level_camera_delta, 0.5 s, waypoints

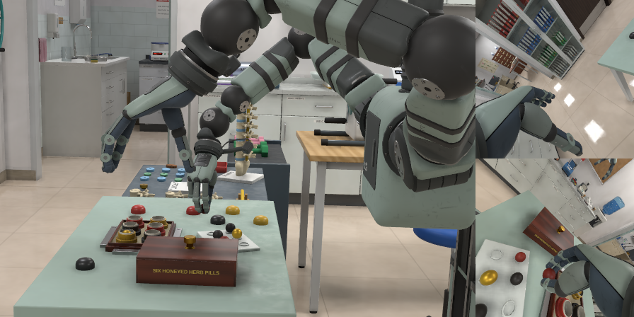R -61 394 1462, 1 100 0, -29 0 -96, 16, tips 12 24 104, 21 51 105, 5 53 105, -8 34 51. L -106 173 844, 0 100 0, 100 0 -4, 81, tips 13 10 103, 18 -89 104, 3 -89 105, -11 -90 102. Base. Camera 482, 1 19 98, 100 -3 0

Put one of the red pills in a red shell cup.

R399502522500500500486t501512497i499493498m500495498r500501497 L501499501500500500500 B500500500
